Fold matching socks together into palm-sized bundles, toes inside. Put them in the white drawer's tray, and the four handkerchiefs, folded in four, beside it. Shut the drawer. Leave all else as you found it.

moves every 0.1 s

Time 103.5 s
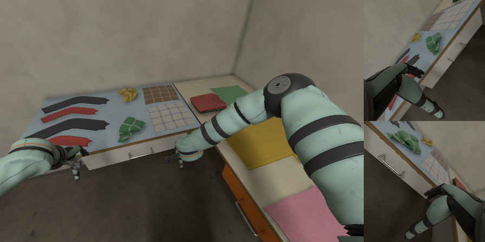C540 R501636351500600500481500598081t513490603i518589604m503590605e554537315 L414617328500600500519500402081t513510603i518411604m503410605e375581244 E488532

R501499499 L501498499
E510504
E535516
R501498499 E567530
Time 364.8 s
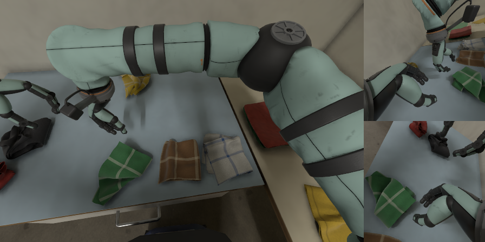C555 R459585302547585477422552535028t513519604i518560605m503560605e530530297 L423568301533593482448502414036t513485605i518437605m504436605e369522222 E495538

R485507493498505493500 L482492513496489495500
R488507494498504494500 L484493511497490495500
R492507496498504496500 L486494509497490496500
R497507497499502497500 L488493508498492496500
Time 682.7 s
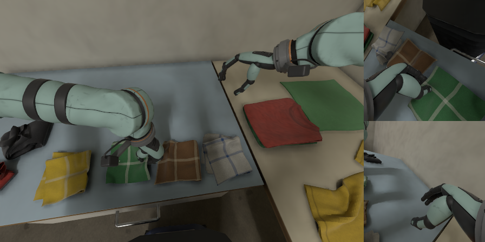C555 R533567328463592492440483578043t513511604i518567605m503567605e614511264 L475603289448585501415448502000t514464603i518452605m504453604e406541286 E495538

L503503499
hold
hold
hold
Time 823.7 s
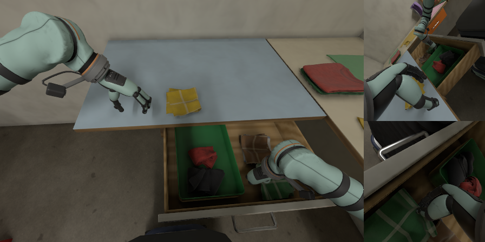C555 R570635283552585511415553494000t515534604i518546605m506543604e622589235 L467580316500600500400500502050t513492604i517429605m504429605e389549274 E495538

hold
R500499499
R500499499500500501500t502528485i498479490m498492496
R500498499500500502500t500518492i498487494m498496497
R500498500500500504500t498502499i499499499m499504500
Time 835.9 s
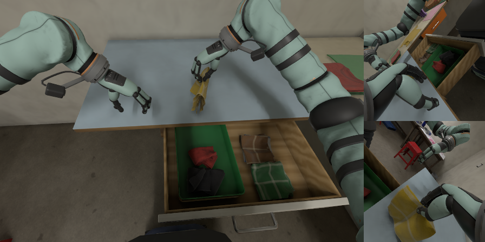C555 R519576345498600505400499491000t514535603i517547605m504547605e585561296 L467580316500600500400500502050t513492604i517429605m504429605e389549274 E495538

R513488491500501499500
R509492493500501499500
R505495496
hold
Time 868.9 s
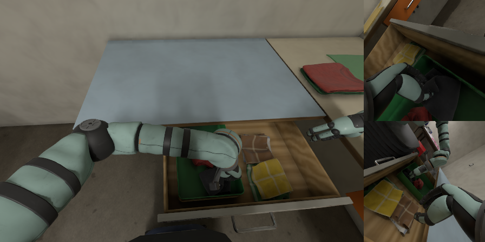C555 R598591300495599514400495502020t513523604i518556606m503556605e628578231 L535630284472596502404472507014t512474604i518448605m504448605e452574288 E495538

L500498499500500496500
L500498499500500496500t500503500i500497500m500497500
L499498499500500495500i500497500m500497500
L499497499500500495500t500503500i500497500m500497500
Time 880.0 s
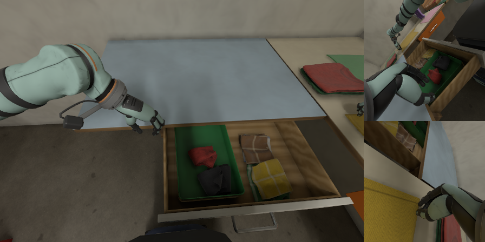C555 R666601331524595520414511550004t513532604i518550606m503547605e619557270 L478585302500600500400500502025t512480604i518442605m504442605e390555275 E495538

R492479493500498500500e495516503
R490477491500497500500e494517504
R490480490500497501500e494512504
R491485492500497501500e495506503
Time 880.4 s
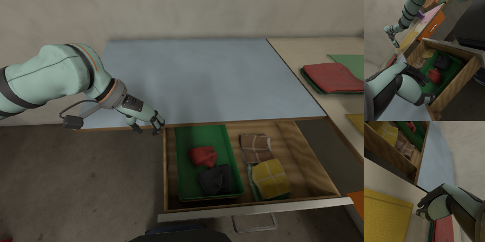C555 R663592328523595521412511547003t513532604i518547605m503547605e617563271 L478585302500600499400500502025t512480604i518442605m504442605e390554275 E495538

R494490495e497501502
hold
hold
hold
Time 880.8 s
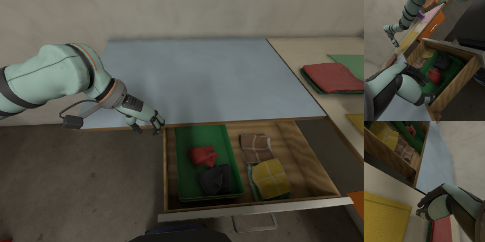C555 R662590327522595521412510545003t513532604i518547605m503547605e616564272 L478585302500600500400500502025t512480604i518442605m504442605e390554275 E495538

B499500500
B492500500
B480500500
B466500500
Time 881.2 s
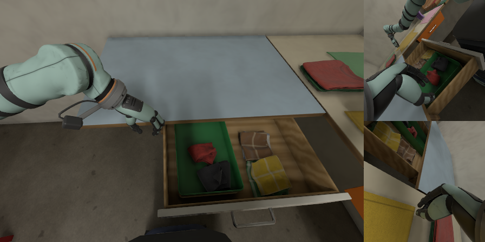C555 R662590326522595521412511545003t513532604i518547605m503547605e616563271 L478585301500600499400500502025t512480604i518442605m504442605e390554275 E495538

B454500500
B446500500
B442500499
B442500499
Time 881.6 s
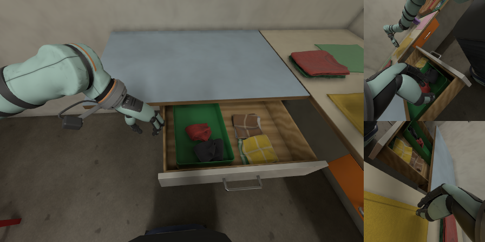C555 R662590327522595522412510546003t513532604i518547605m503547605e616564275 L478584302500600500400500502025t512480604i518442605m504442605e390554279 E495538

B446500500
B453500500
B463500499
B477500499
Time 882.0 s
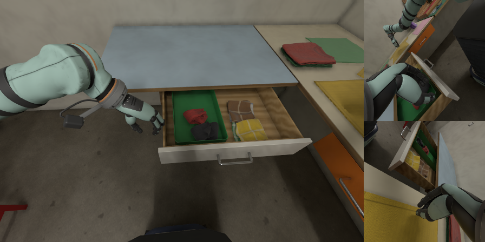C554 R662590328522595522412510545003t513532604i518547605m503547605e616564275 L478585303500600500400500502025t512480604i518442605m504442605e390555278 E495538

L499500502500499500500
hold
L499500503500500500500
L499498498
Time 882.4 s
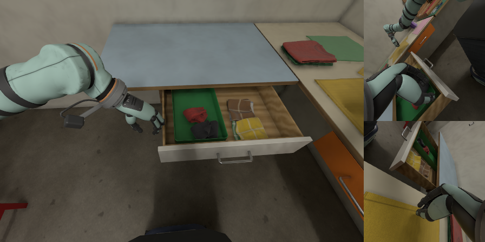C555 R662590327522595521411510545003t513532604i518547605m503547605e616563271 L478585302500600499400500502025t512480604i518442605m504442605e390554274 E495538

hold
hold
hold
hold
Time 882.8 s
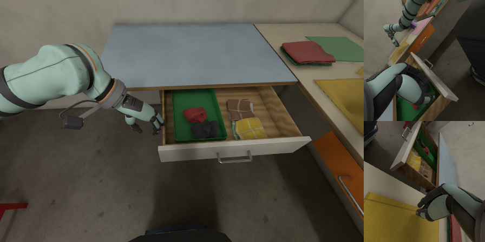C555 R662590327522595521412510545003t513532604i518547605m503547605e616564272 L478585302500600500400500502025t512480604i518442605m504442605e390554275 E495538

hold
hold
L503502496503499501500t500498500i500502500m500502500
L507506494507499502500t501495500
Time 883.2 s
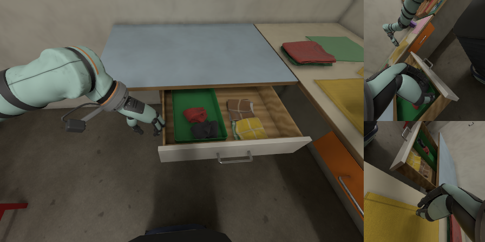C555 R662590327522595521412510545003t513532604i518547605m503547605e616564272 L479586301499600503400499501024t512479604i518443605m504442605e390555275 E495538

L513511492510499503500t500498500i500501500
L519516490511498503500t500496500i500504500m500505500
L523521488511498504500t500497500
L524524487512498504500i500504500m500505500
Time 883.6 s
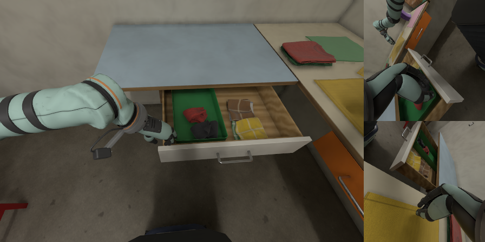C555 R662590327522595521412510545003t513532604i518547605m503547605e616564272 L488594298492598519400493497016t513475604i518446605m504447605e395558279 E495538

L524526487513498504500t500497500i500504500m500504500
L523526488513499504500t500497500i500504500m500505500
L520525491513499503500t500497500i500504500
L517524494512498503500t500497500i500504500m500503500
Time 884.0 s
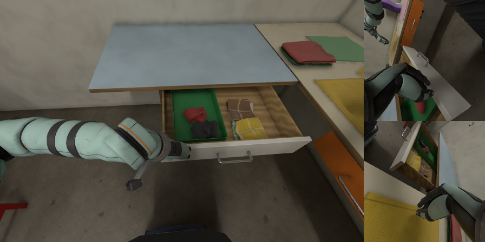C555 R662590327522595521412510545003t513532604i518547605m503547605e616564272 L498606294487592537401488493008t513472604i518450605m504452605e406567283 E495538

L513525496511498503500i500501500m500501500
L511527499510499503500t501493498i500505499m500503499
L510529501510499503500t500499500i500502500m500501500
L509530502510498503500t500498499i500502499m500501499
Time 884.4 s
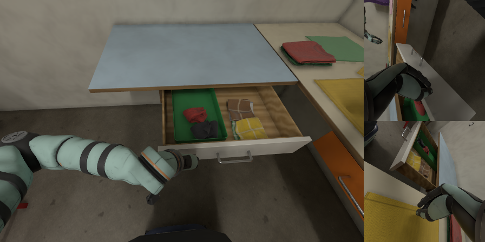C555 R662590327522595521412510545003t513532604i518547605m503547605e616564272 L503619295482584550402485489001t513468603i518454605m504454605e415578283 E495538

L508528502509499503500t501490496i500507497m500504498
L506525503509499503500t500498501i500503500m500504500
L504519502508499502500i500501501m500503501
L503512501506499502500i500501501m500502501
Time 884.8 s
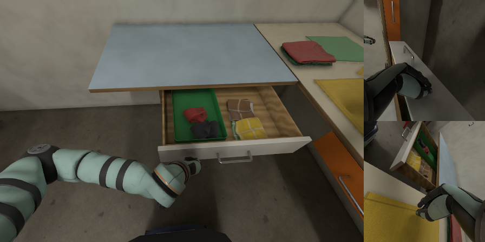C555 R662590327522595521412510545003t513532604i518547605m503547605e616564272 L506628297478577560403483485000t513466604i518456605m504457605e420587279 E495538

L501505500t500497500i500503500
Lt501492497i499506498m500503499
L499499499501500500500t502481491i499513494m500506497
Lt503478489i498515492m501507496
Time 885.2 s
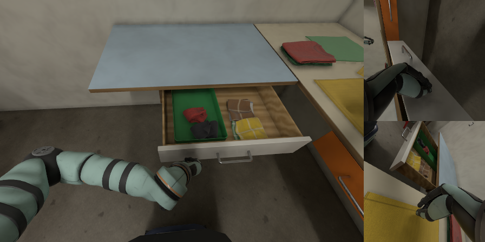C555 R662590327522595521412510545003t513532604i518547605m503547605e616564272 L506629297477575561403483484000t513462603i520459605m503460604e421589279 E495538

Lt502487495i498509496m500504498
L499498500t501499500i497500500m500501500
L499498502501500500500t500504501i499498501m499500500
L499499504502500500500
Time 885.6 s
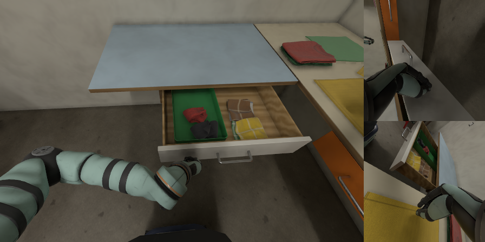C555 R662590327522595521412510545003t513532604i518547605m503547605e616564272 L506629298477575562403483484000t512461602i518457605m503459605e421589279 E495538

L499499507502499500500i500501500m500499500
L498498511502499500500t500502500i500501500
L498498516503500500500
L497498521504499500500t500502500
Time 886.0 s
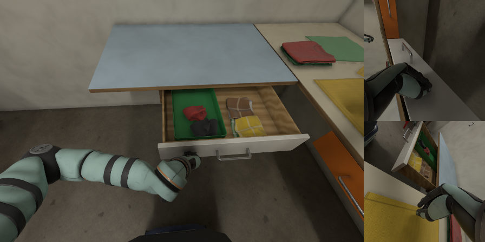C555 R662590327522595521412510545003t513532604i518547605m503547605e616564272 L505629304476572565403483482000t512462602i519457605m503460604e421588280 E495538

L497499523504499500500
L497499525504499500500
L496499528504499500500
L496499530504499500500i500499500
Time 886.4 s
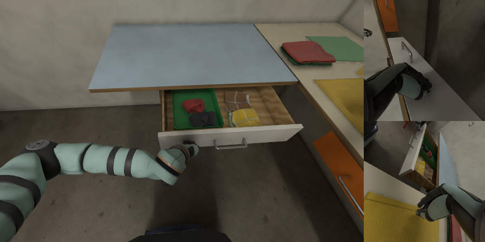C555 R662590327522595521412510545003t513532604i518547605m503547605e616564272 L504629315475569568403484480000t512462602i519458605m503460604e420585281 E495538

L496499530504499500500i500499500m499498502e502489507
L496498531504499500500t501502500
L496498532504499500500
L497499531503499500500i500501500
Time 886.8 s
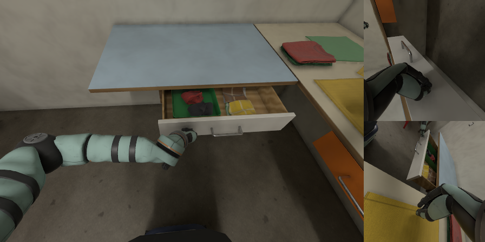C555 R662590327522595521412510545003t513532604i518547605m503547605e616564272 L503629329473565571404485477000t512463602i519456606m503460604e421581283 E495538

L497499529503500500500m500498501
L496498528503500500500m500498501
L496498527503499500500
L497498526503499500500
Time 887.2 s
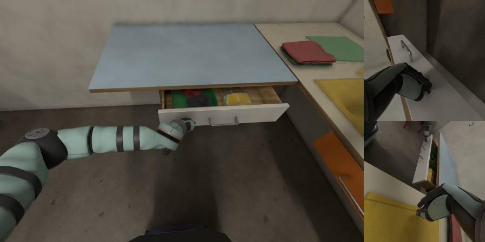C555 R662590327522595521412510545003t513532604i518547605m503547605e616564272 L502629341472562574404486476000t513464602i519457606m503460604e423579285 E495538

L497498523t500500501
L497498521i499501499m500498501e508491506
L498498521t499500501i499502499e509491506
L498498522e509493505
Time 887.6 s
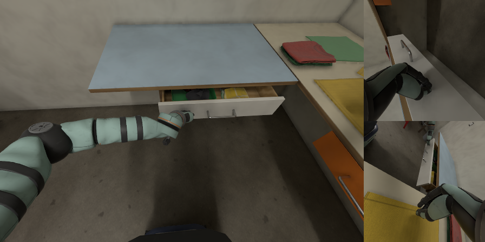C555 R662590327522595521412510545003t513532604i518547605m503547605e616564272 L502629351472561574404486476000t512464603i519457605m503461604e426576287 E495538

L497498521m500498501e510494504
L497498520e510494504
L498498518e511494504
L498499516e511495503
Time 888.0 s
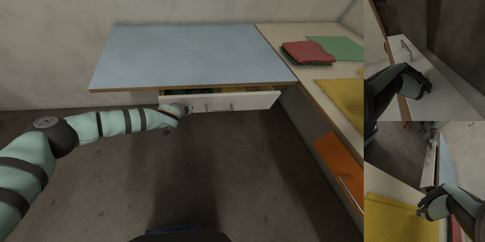C555 R662590327522595521412510545003t513532604i518547605m503547605e616564272 L501629360472561574404486476000t512464603i519457605m504461604e430573289 E495538

L498498515
L498499513
L498499510
L498498510
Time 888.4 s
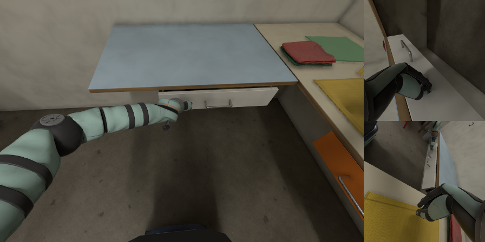C555 R662590327522595521412510545003t513532604i518547605m503547605e616564272 L501630366472561574404486476000t512464603i519457605m503460604e434572290 E495538

L498498510
L498498509m499498501
L498498507
L499498505
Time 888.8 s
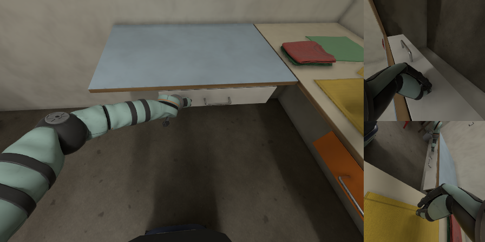C555 R662590327522595521412510545003t513532604i518547605m503547605e616564272 L500629370472561574404486476000t512464603i519457605m503460604e436571290 E495538

L499498503
L499498502
Lt500500499
hold
hold
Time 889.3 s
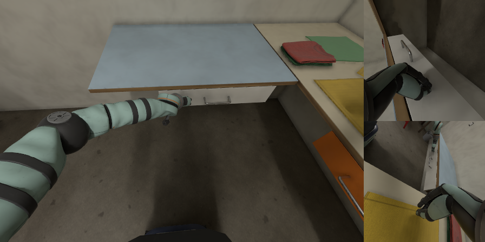C555 R662590327522595521412510545003t513532604i518547605m503547605e616564272 L500629371472561574404486476000t512464602i519457605m503460604e438570290 E495538

hold
L499498500t500500501m500499501
L499498502
L499498503
L498499502t500499500
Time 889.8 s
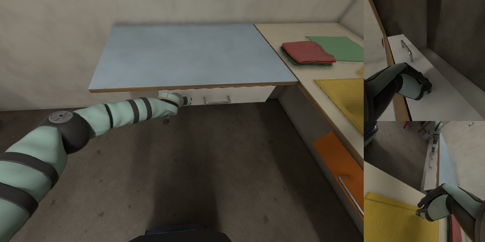C555 R662590327522595521412510545003t513532604i518547605m503547605e616564272 L501629372472561574404486476000t512464603i518457605m503461603e438570291 E495538

Li499502499
hold
hold
R498497498t500497500i500503500m500503500 L497498497t500500499m499497502
R498495498 L497498493t500503500i500499500m499494502
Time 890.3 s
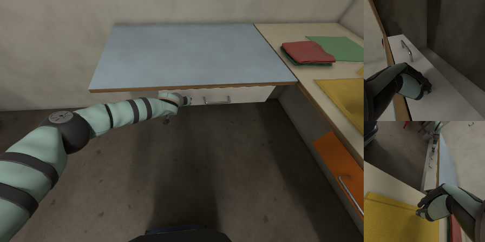C555 R662590327522595521411510545003t513531604i518547605m503548605e616564272 L500629372472561574404486476000t512464603i518457605m503460604e438570291 E495538

R497492498t500494500i500505500m500505500 L497498486t500507501i500495501m499491502
R497490498t500497500i500503500m500502500 L497497480i500495500
R498489498t500494500i500506500m500505500 L496496478t500508501i500493500m501492500
R498489497t500497500i500503500m500502500 L497496477t500504501i500496500m501496500
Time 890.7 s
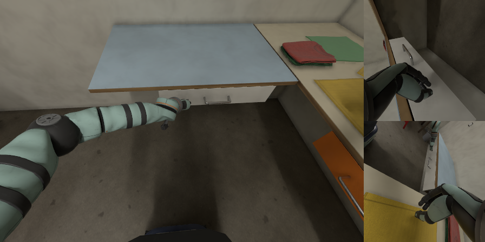C555 R662587327522595521411510545013t513527604i518552605m503552605e616562272 L499629365472561574404486476006t512471604i518452605m502451606e431572289 E495538

R498490497t500494500i500506500m500507500 L497496479t500506500i500494500m501494499
R498490498t500498500i499502500m500503500 L496496482t501503500m500497500e489499499
R497490498t500493500i499506500m500507500 L496494482499500500500t501506500i500493500m500494500
R496490498t500498500i500502500m500502500 L495493482498501500500t501502501i500497500m500497500
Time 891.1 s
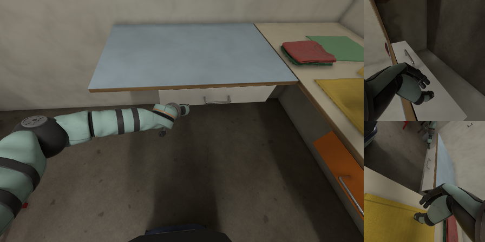C555 R662583327522595521411510545023t512522604i518557605m503557605e616560273 L498627356472561574404486476017t513476604i518446605m503446605e425572288 E495538

R496489497t500493500i500507500m500507500 L493492482498501500500t500506501i500493500m500493500
R496489496t500498500i500502500m500502500 L492491481498500500500t500502501i500498500m500497500
R496489496t500493500i500507500m500507500e502499498 L492491480497500499500t500507500i500493500m500493500
R495489497t500498500i500502500m500501500e502499497 L492490481497501500500t500502500i500499500m500499500
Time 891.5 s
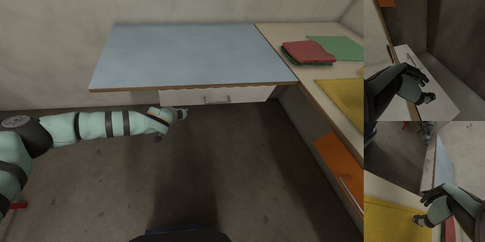C555 R661579326522595521412510545033t512517604i518562605m503563605e616559273 L495624348473564572404486477027t513480605i518441605m503441605e418570287 E495538

R495489496t500493500i500507500m500506500e502499498 L491489481497501500500t500506500i500494500m500494500
R495489496t500498500i500501500m500501500e502500498 L490489481497500500500t500501500i500499500m500499500
R495489496t500493500i500506500m500507500e502500497 L490490481497500500500t500507500i500493500m500493500
R495489496t500498500i500501500m500502500e503499497 L490489482497501500500t500501500i500499500m500499500
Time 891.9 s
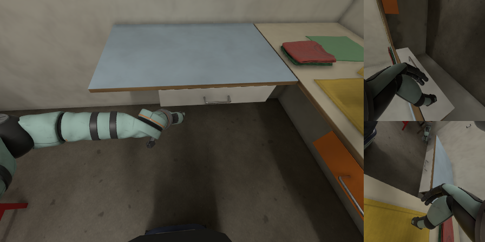C555 R660576326522595521412511545042t512512604i518567606m503567605e618558271 L491620340474567570403484479035t512485605i518437605m503436605e412567286 E495538

R495489496t501493500i500507500m500507500e503499496 L490488482497501500500t500507500i500494500m500494500
R495489496t501498500i500502500m500501500e503499496 L490489483497501500500t500501500i500499500m500499500
R495489496t500493500i500507500m500506500e503499496 L490489484497500500500t500507500i500493500m500494500
R495490496t500498500i500502500m500502500e503499496 L491489485497500500500t500501500i500499500m500499500
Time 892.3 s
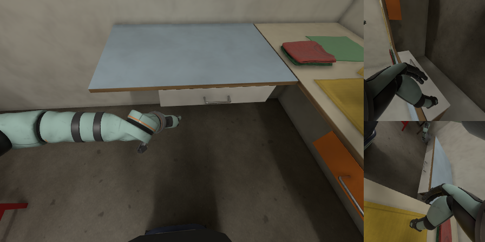C555 R658572325522595521412511545052t513507604i518572606m503572605e620558269 L487616332475570567403484481044t512489605i518432605m503432605e405563284 E495538

R495491497t500493500i500507500m500507500e503498496 L492489486497501500500t500507500i500493500m501494500
R496492497t500498500i500502500m500502500e503498496 L492490487497501500500t500502500i500498500m501498500
R496492497t500493500i500507500m500507500e502498497 L492491488497500500500t500507500i500493500m500493500
R496493497t500497500i500502500m500502500e502498497 L493492489497500500500t500503500i500497500m500497500
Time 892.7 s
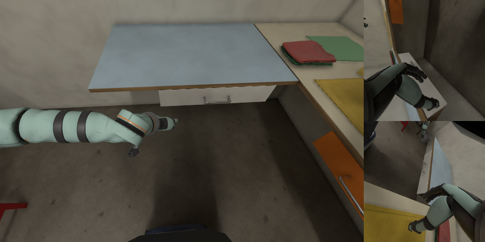C555 R657569325522595521412510545063t513502604i518577606m503577605e621557266 L483612327476573564403483483054t512494605i518427606m504427605e401559283 E495538

R497493497t500492500i500507500m500507500e502497497 L494493491498501500500t500508500i500492500m500492500
R497495497t500497500i500502500m500503500 L495494493498501500500t500504500i500497500m500496500
R498496497t500493499i500507499m500508500 L497496495t500508500i500492500m500492500
R498496498t500493499i500506499m500508500 L498497497499500499500t501511498i500490499m500489500
